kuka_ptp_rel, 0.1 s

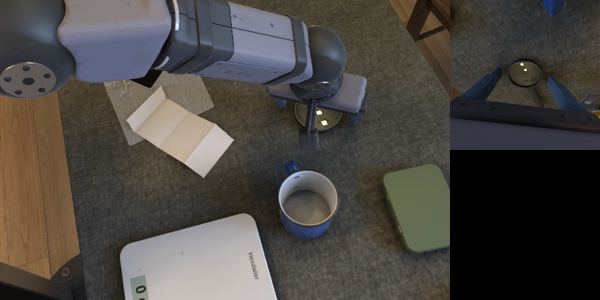R joints -2 81 48 24 41 -68, 669 98 17, 20 27 -94, -81 58 0, 112. Torso joints 859. Camera 476 -261 694, 2 45 -89, 95 -28 -12

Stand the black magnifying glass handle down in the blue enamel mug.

PTP_REL {A1 -0.01, A2 0.06, A3 -0.08, A4 -0.04, A5 0.04, A6 0.04}
GRIP(72.0)
